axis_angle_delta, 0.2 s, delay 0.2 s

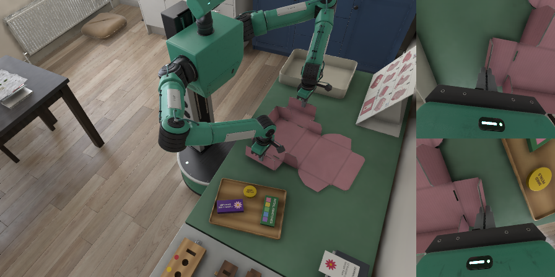R 531 -195 72, 0 -2 -100, 7 -100 2, 2. L 500 202 76, -1 2 -100, 7 -100 -2, 2. Base. Camera 944 -818 1135, -49 40 -77, 72 68 -11

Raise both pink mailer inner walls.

right position: -0.3 3.6 4.3; rotation: -0.99 -0.07 0.11 3.9; gripper: 0.0
left position: 0.2 -3.6 4.3; rotation: 1.00 0.04 -0.04 3.7; gripper: 0.0
base: 0.0 0.0 0.0
